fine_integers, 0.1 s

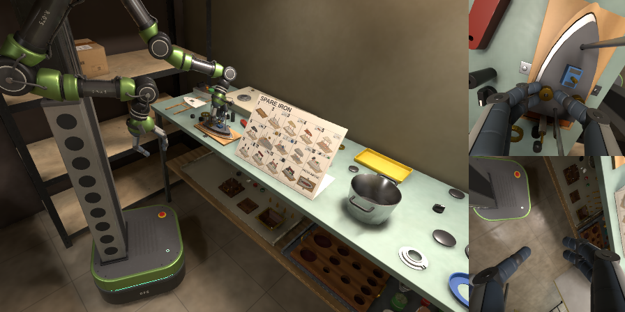R 162 -217 164, 31 1 -95, 95 4 31, 49, tips 0 -34 146, 12 32 147, -12 32 147. L 507 140 55, 1 0 -100, -79 -62 -1, 19, tips 0 19 145, 12 -17 146, -12 -17 147. Base. Camera 152 -1129 775, 27 76 -59, 95 -31 4
16158,-21705,16386,20137,20950,3279,4926,0,-3392,14581,1152,3245,14669,-1152,3245,14669,50739,13985,5494,-28201,13752,-131,1883,0,1890,14504,1151,-1710,14631,-1152,-1697,14665,0,0,0

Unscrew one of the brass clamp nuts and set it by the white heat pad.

16175,-21715,16378,20133,20949,3277,4953,0,-3419,14585,1152,3282,14674,-1152,3282,14674,50633,14037,5521,-23308,21075,0,1904,0,1828,14489,1151,-1530,14632,-1152,-1531,14664,-4,7,1
